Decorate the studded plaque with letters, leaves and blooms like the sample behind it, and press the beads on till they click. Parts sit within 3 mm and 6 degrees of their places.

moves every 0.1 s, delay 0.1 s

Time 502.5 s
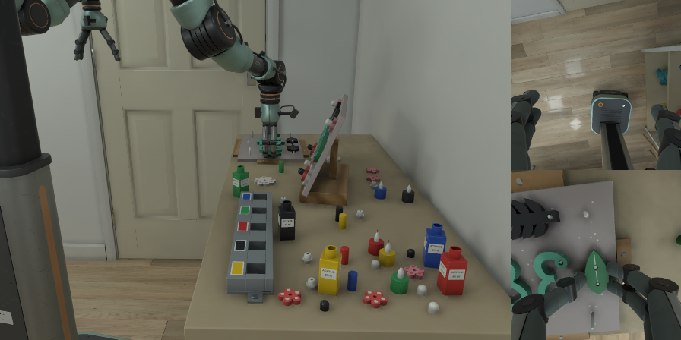C519 R511598570500600500492500400023t500480646i512520646m488520647e474510506 L365534640500600500597500475126t500575645i512426647m488426647e344501568

Rt500497500i500504500m500503500
Rt500497500m500503500
Rt500497500i500502500
hold
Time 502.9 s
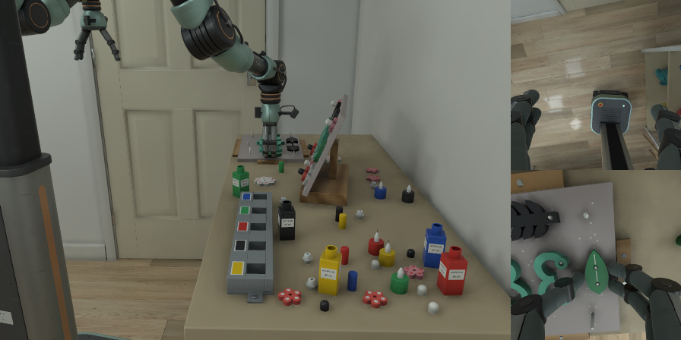C519 R511598570500600500492500400031t500476646i512524646m488523647e474510506 L365534640500600500597500475126t500575645i512426647m488426647e344501568

R499496499t500498500
R499493499
R498487499
R498483499
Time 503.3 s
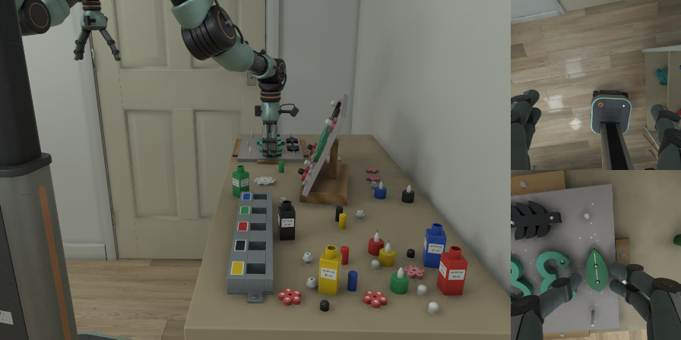C519 R511596570500600500492500400032t500475646i512524646m488524647e474510505 L365534640500600500597500475126t500575645i512426647m488426647e344501568

R499483500
R499488500
R499493499
hold
